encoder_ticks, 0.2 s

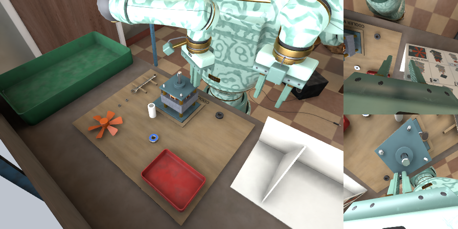R joints 109 6 -84 112 -121 115 91, 359 39 950, 0 0 -100, -39 -92 0, 9. L joints 152 65 -117 137 150 -108 102, 352 260 1010, 1 0 -100, -1 100 0, 46. Torso joints 226. Base. Camera 777 321 1375, -47 -44 -76, -66 75 -3
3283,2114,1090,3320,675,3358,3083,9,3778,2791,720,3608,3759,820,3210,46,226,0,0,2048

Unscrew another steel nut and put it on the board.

3312,2117,1066,3321,715,3313,2767,0,3778,2792,720,3608,3760,819,3209,46,225,0,0,2048
